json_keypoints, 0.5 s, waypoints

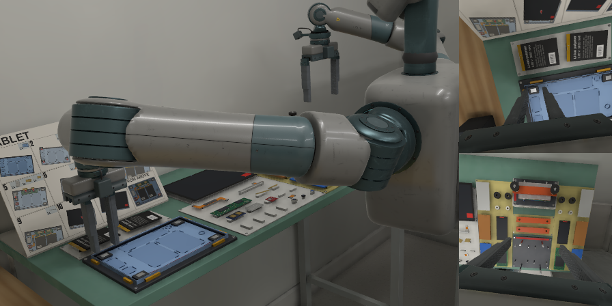R 514 -510 201, 0 0 -100, -25 -97 0, 128. L 631 369 34, 0 0 -100, -20 -98 0, 38. Base. Camera -239 1055 548, 57 -77 -29, -82 -57 -8
{"right": {"points": [514.0, -509.5, 321.2, 532.5, -438.0, 201.2, 495.1, -581.2, 201.3]}, "left": {"points": [631.0, 369.7, 154.1, 625.0, 341.1, 34.2, 636.8, 397.8, 34.1]}, "base": [0.0, 0.0, 0.000]}

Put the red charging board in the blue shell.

{"right": {"points": [512.6, -510.3, 321.6, 531.3, -438.7, 201.6, 493.8, -581.8, 201.6]}, "left": {"points": [561.4, 196.1, 167.9, 540.5, 175.9, 48.0, 582.0, 216.4, 47.9]}, "base": [-0.2, 0.1, 0.000]}
